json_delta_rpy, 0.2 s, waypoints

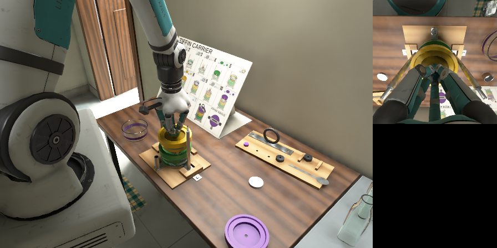R 390 263 883, 0 0 -100, 66 75 0, 0, tips 0 -8 148, 8 -3 150, 4 6 150, -5 7 149, -7 -2 151. Base. Camera 133 -368 1384, 35 74 -57, 89 -45 -3

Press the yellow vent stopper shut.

{"arm": {"position": {"x": -2.0, "y": -1.6, "z": -7.8}, "rotation": {"roll": -0.3, "pitch": 0.4, "yaw": 0.0}, "grip": 0.20, "thumb": {"thumb_x": 0.0, "thumb_y": 17.0, "thumb_z": -13.5}, "index": {"index_x": -27.5, "index_y": 9.5, "index_z": -23.5}, "middle": {"middle_x": -17.0, "middle_y": -23.5, "middle_z": -23.0}, "ring": {"ring_x": 16.5, "ring_y": -22.0, "ring_z": -22.5}, "little": {"little_x": 30.0, "little_y": 9.5, "little_z": -23.5}}, "base": {"forward": 0.1, "left": 0.0, "turn_left": 0.0}}
